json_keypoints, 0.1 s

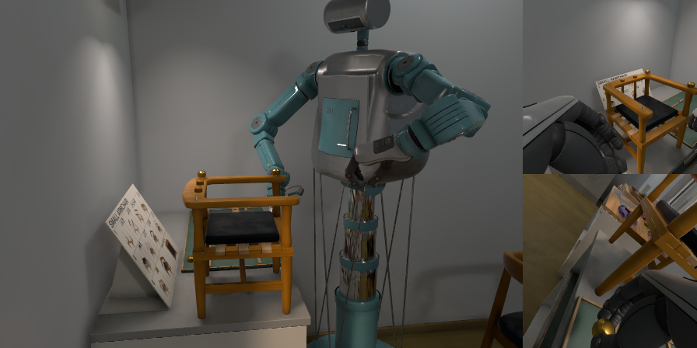R 315 -64 838, 1 0 -100, 61 79 0, 17, tips 15 31 125, 24 62 126, 6 64 125. L 404 493 1174, -29 -53 -80, -83 55 -6, 8, tips 15 -35 124, 24 -58 125, 6 -59 125. Base. Camera 996 1182 1387, -44 -87 -22, -89 45 -1
{"right": {"points": [313.8, -63.5, 957.6, 303.2, -78.2, 837.6, 326.1, -48.9, 837.7], "thumb": [15.0, 31.0, 124.6], "index": [23.5, 62.4, 125.5], "middle": [5.7, 63.9, 125.2]}, "left": {"points": [438.4, 556.5, 1269.1, 392.1, 500.2, 1172.7, 415.6, 484.9, 1174.5], "thumb": [14.9, -35.3, 124.3], "index": [23.6, -58.3, 125.1], "middle": [6.1, -58.5, 125.4]}, "base": [0.0, 0.0, 0.000]}

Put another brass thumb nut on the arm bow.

{"right": {"points": [315.6, -63.5, 1014.6, 308.3, -71.4, 894.5, 322.9, -54.3, 894.6], "thumb": [15.9, 44.1, 120.9], "index": [22.5, 55.8, 123.8], "middle": [5.6, 57.5, 122.6]}, "left": {"points": [438.5, 556.7, 1269.5, 392.2, 500.5, 1173.1, 415.7, 485.1, 1174.9], "thumb": [14.8, -34.8, 123.7], "index": [23.6, -58.5, 125.1], "middle": [6.1, -58.9, 124.8]}}
